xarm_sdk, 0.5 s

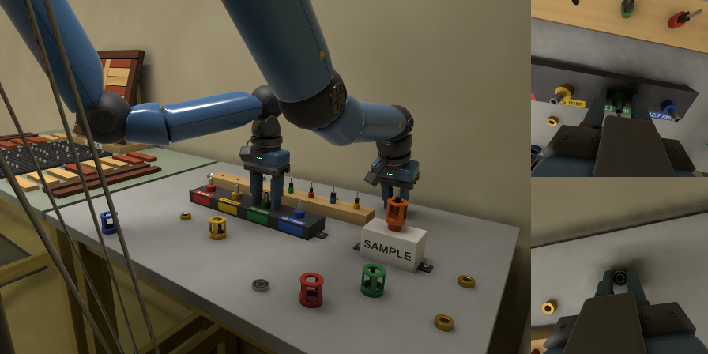R 692 -246 868, 34 0 -94, 0 -100 0, 27. L 463 -25 894, 0 0 -100, 0 -100 0, 45. Base. Camera -171 -516 1203, 75 59 -30, 61 -79 0
right.set_servo_cartesian([692.0, -245.5, 868.4, 179.9, -20.1, 0.1])
right.set_gripper_position(241)
left.set_servo_cartesian([462.9, -24.9, 893.9, -179.9, 0.1, 0.0])
left.set_gripper_position(404)
base.move(0.0, 0.0, 0.0)

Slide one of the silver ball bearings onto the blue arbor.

right.set_servo_cartesian([690.4, -245.3, 887.3, 179.9, -20.1, 0.6])
right.set_gripper_position(3)
left.set_servo_cartesian([470.2, -8.3, 942.8, -180.0, 0.0, 2.9])
